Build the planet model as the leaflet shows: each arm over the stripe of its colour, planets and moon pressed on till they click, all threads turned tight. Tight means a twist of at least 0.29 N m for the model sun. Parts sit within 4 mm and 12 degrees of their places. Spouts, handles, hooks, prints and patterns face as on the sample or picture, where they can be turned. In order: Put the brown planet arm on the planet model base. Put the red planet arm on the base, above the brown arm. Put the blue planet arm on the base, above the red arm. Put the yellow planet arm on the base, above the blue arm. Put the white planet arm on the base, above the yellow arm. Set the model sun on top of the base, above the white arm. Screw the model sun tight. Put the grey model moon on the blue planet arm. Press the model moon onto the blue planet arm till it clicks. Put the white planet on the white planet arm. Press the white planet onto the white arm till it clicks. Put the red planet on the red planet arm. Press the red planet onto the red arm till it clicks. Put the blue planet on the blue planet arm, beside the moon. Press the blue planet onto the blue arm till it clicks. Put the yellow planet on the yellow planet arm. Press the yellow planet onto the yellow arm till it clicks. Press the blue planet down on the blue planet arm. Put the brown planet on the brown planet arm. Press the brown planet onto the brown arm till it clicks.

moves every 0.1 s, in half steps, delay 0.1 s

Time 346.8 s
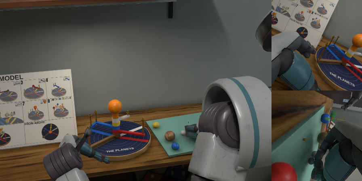C524 R552684557454546576414500449000t524549633i528566636m509554592e704625561 L456666493552561560573505432119t521514652i530370654m506370655e508702372

Rt500488501i498514500
hold
Rt500496500
hold
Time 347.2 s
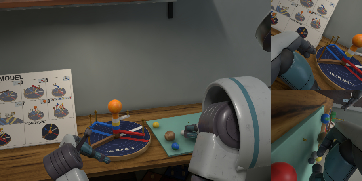C524 R552684557454546576414500449009t524537633i526579635m509554593e704625561 L456666493552561560573505432119t521514652i530370654m506370655e508702372

hold
R499500502500496500500
R497498505500488500500
R497498510500482500500
R495504513500480500500
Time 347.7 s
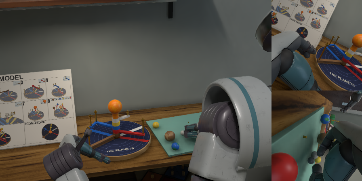C524 R552684557451546574416500445011t524536633i526580635m509554593e704623561 L456666493552561560573505432119t521514652i530370654m506370655e508702372

R496510511500482500500
R497514505
R499514502
R498510499
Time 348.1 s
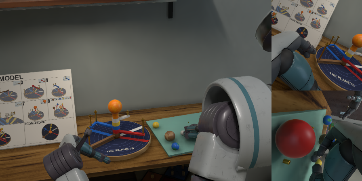C524 R551686559443546568423500436011t524536633i526580635m509554593e706621560 L456666493552561560573505432119t521514652i530370654m506370655e508702372

hold
R500500500
hold
R500500500497500501500
R502504501494500503500
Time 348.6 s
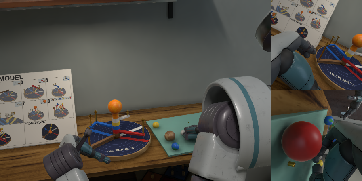C524 R551687559443546568423500436011t524536633i526580635m509554593e706622560 L456666493552561560573505432119t521514652i530370654m506370655e508702372

R502508501491500504500
hold
hold
R500500500
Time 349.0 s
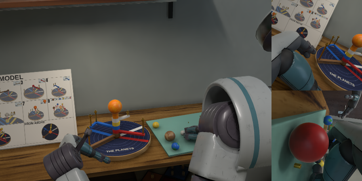C524 R551688559442548566423495436011t524536633i526580635m509554593e708625559 L456666493552561560573505432119t521514652i530370654m506370655e508702372

hold
Rt500503500i500497500
Rt500505500i501495500
hold
Rt500503500i501495500
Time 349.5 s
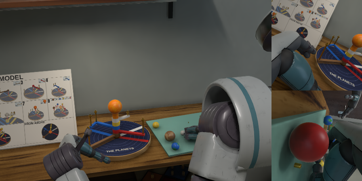C524 R551688559442548566423495436009t524537633i526579635m509554593e708625559 L456666493552561560573505432119t521514652i530370654m506370655e508702372

Ri500495500
Rt500497500i499500500
Rt500499499i500499499m500500499
Rt500501499m500499496
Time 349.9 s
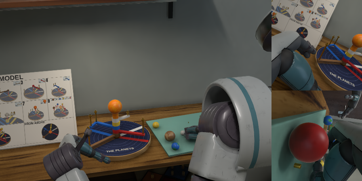C524 R551688559442548566423495436004t524540633i527574636m509554593e708625559 L456666493552561560573505432119t521514652i530370654m506370655e508702372

Rt500503499i500497499
Rm500500496
Rm500500496
Ri500497499m500500496
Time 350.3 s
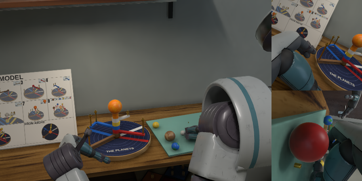C524 R551688559442548566423495436003t524540633i527573635m509554589e708625559 L456666493552561560573505432119t521514652i530370654m506370655e508702372

Rt501502500m500500497
Rm500501497
Rt500503499
Rt500503499m499500502
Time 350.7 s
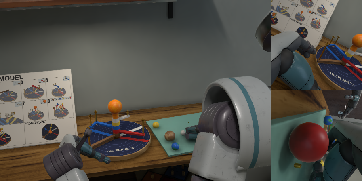C524 R551688559442548566423495436003t524540633i527572635m509554584e708625559 L456666493552561560573505432119t521514652i530370654m506370655e508702372

Rm499500502
hold
Rm500499501
hold
hold
Rm500499501
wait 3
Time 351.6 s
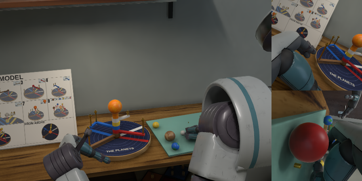C524 R551688559442548566423495436002t524540633i527572635m508552587e708625559 L456666493552561560573505432119t521514652i530370654m506370655e508702372

R500496500m500499502
R500492500
R500488500
R501484498m500499501
R501482498m500499501
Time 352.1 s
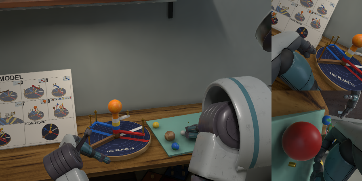C524 R551687559442548566423495436001t524540633i527572635m508551588e708623559 L456666493552561560573505432119t521514652i530370654m506370655e508702372

R500482500m500499501
hold
R500496500
hold
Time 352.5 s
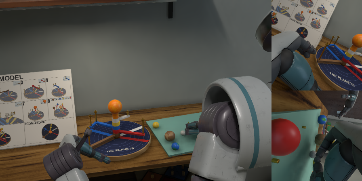C524 R551683559442548566423495436001t524540633i527572635m508550590e708620560 L456666493552561560573505432119t521514652i530370654m506370655e508702372

hold
Rm500499502
Rm500501503
Rm500501503
Rm500501503
Rm500501503
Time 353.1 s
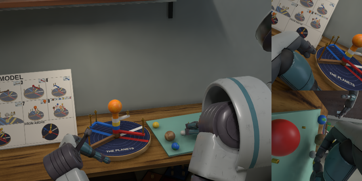C524 R551683559442548566423495436001t524540633i527572635m508550592e708620560 L456666493552561560573505432119t521514652i530370654m506370655e508702372

Rm500501503
Rm500501503
Rm499501503
Rm499501503
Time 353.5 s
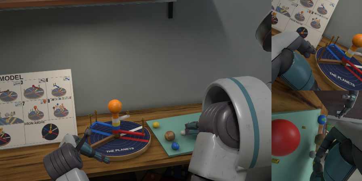C524 R551683559442548566423495436001t524540633i527572635m508551596e708620560 L456666493552561560573505432119t521514652i530370654m506370655e508702372

Rm500501503
hold
hold
R491478504491512495500
R484458509483524489500e451420530
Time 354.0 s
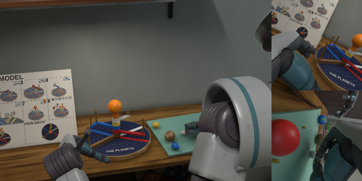C524 R551683559442548566423495436002t524540633i527573635m508552599e708620560 L456666493552561560573505432119t521514652i530370654m506370655e508702372

R478448511481528485500e436396533
R475452512478528486500
R474454511477528487500
R472456510477528487500
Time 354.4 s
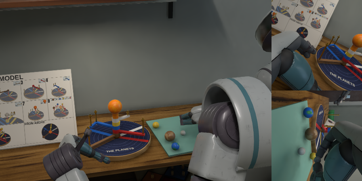C524 R548674561459561568412495452002t524540633i527573635m508552600e696603566 L456666493552561560573505432119t521514652i530370654m506370655e508702372

R467458509476528489500
R463458509475528491500
R461460508477528492500e434436505
R459462507477528492500e433438502
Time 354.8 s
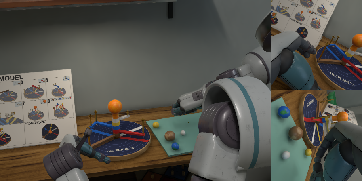C524 R542666563478575562404495472002t524540633i527573635m508552600e682588568 L456666493552561560573505432119t521514652i530370654m506370655e508702372

R458462506474526493500e435448498
R455464507473526494500e442456498
R455468507474526497500e445466497
R451468505474526497500
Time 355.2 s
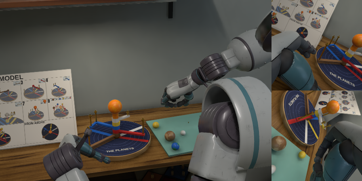C524 R533659564494587549400497493002t524540633i527573635m508552600e668577568 L456666493552561560573505432119t521514652i530370654m506370655e508702372

R449470506474524497500
R447470505473524499500
R447470505472522501500
R445472504471522502500e453500499
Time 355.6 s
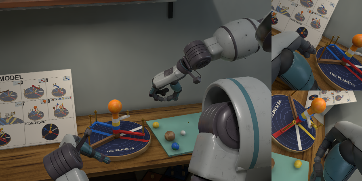C524 R523652564504595531401500512002t524540633i527573635m508552600e656572567 L456666493552561560573505432119t521514652i530370654m506370655e508702372

R443474505469522503500e453504499
R441476504469520503500e452514501
R439480503470520504500e452518501
R437480502469518506500e453526502
